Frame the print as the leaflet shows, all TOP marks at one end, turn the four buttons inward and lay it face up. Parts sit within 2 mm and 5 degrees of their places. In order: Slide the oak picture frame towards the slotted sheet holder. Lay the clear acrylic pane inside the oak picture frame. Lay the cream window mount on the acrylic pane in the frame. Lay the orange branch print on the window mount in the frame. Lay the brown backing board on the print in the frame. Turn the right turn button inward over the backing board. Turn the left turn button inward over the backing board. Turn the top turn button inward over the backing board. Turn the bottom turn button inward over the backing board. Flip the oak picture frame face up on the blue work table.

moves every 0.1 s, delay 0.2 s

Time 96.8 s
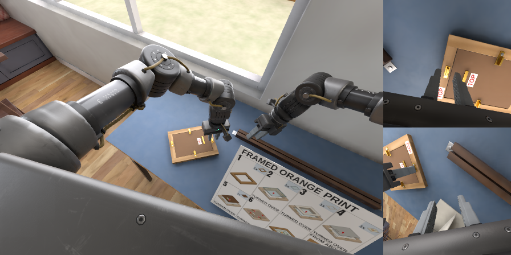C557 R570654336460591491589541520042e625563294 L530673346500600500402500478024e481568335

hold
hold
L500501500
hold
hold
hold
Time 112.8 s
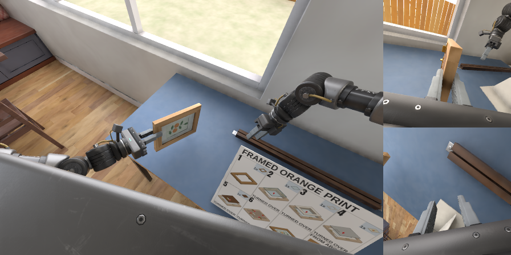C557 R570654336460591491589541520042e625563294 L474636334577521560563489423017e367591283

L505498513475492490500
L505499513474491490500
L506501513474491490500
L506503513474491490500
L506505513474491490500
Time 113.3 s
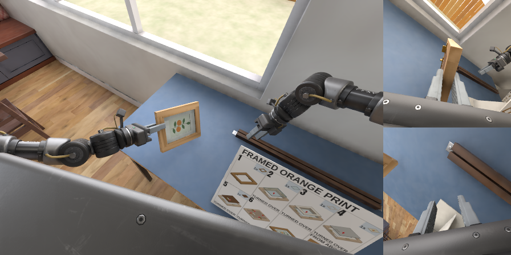C557 R570654336460591491589541520042e625563294 L476635341573536558567447448017e367588289

L506505514474491491500
L507508514474491491500
L508510514473490491500
L508513513474490491500e513498519
L507514512476491491500e513500517
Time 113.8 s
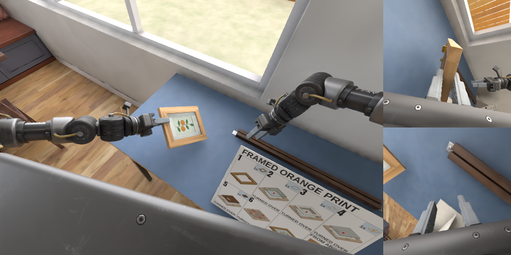C557 R570654336460591491589540520042e625563294 L479639348571551548563423489017e370585297

L504515508481493492500e510502511
L502514504486494494500e508505506
L501508501492497496500e505504502
L501502500e502503500
Le500501499
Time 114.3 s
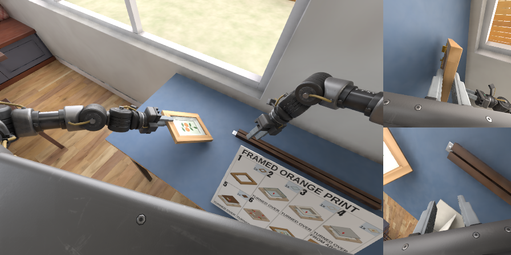C557 R570654336460591491589541520042e625563294 L482647352572558538553419525017e376585304

hold
L500498500500499499500
hold
L500498499
hold
L500502499
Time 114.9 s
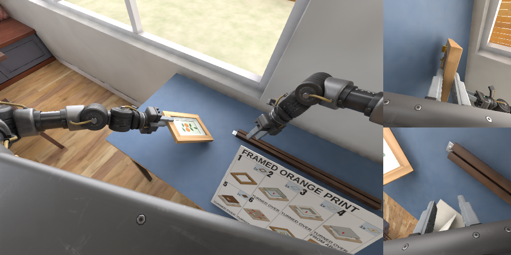C557 R570654336460591491589541520042e625563294 L482647353572559538552419527017e377586305

L500509498500501499500
L501513498
L500512498
L502506500499500500525
L503498501
L502498500
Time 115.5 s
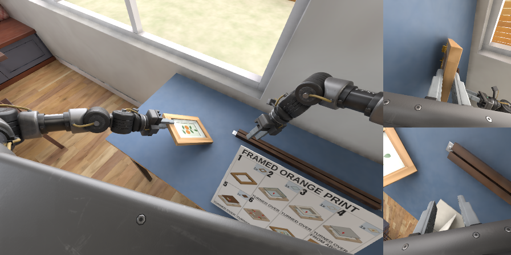C557 R570654336460591491589541520042e625563294 L482652352572559537552419526017e377588304

L498503498
L493512496
L490519495
L488524494
L487526494
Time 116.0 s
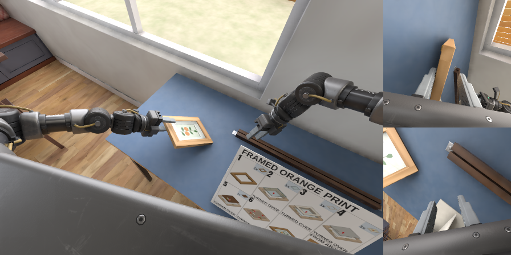C557 R570654336460591491589541520042e625563294 L482654352572559536553419527042e378589304

L488527493
L490528494
L491526495
L493523496
L494520496
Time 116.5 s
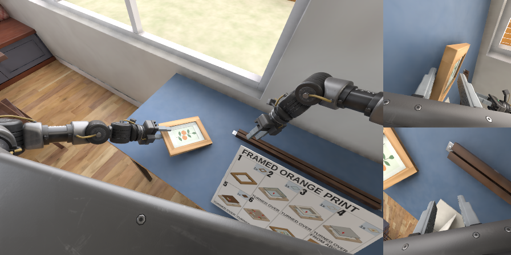C557 R570654336460591491589541520042e625563294 L476667349572559536553419527042e377594299

L497514498
L496508498
L495503498
L493501496
L492499496
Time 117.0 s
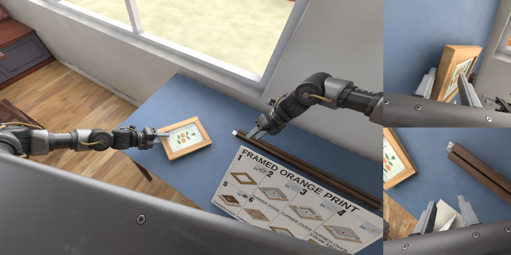C557 R570654336460591491589541520042e625563294 L473676347572559536552419527042e379597297

L491499495
L490499495
L492500495
hold
L499500499
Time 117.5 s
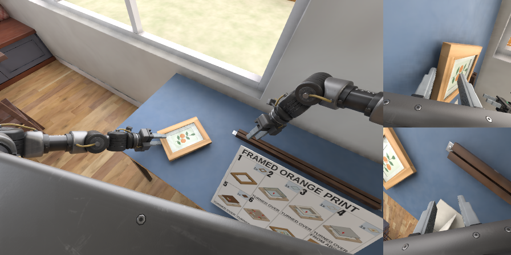C557 R570654336460591491589541520042e625563294 L469676345572559536553419527042e376596295

hold
hold
L493495496500500500503
L485487493500500500516
L479476490
L478468489500500499528
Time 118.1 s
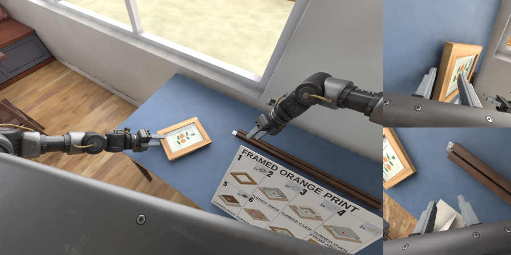C557 R570654336460591491589541520042e625563294 L467676344572559536553419527042e375595294

L476463488
L477463488501500500508
L481468490
L486477493500500500500
L492487496
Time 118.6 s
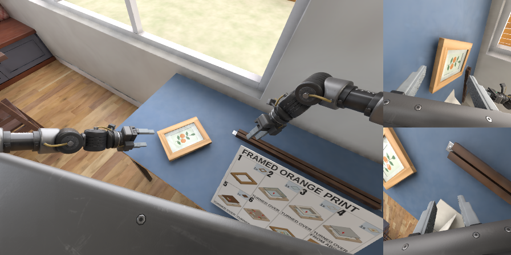C557 R570654336460591491589541520042e625563294 L456660339572559537552419527080e363580288

hold
hold
hold
hold
hold
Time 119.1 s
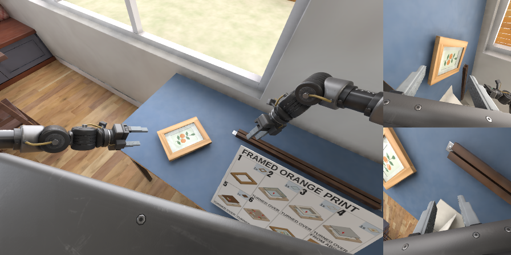C557 R570654336460591491589541520042e625563294 L452654337572559537552419527080e360573286

hold
hold
hold
hold
hold
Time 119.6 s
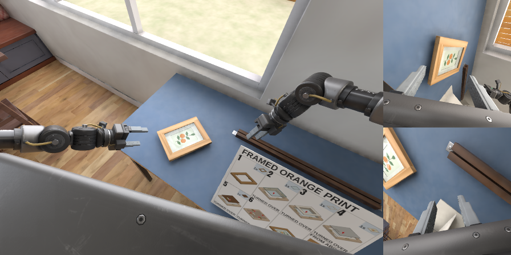C557 R570654336460591491589541520042e625563294 L452654337572559537552419527080e360573286

done
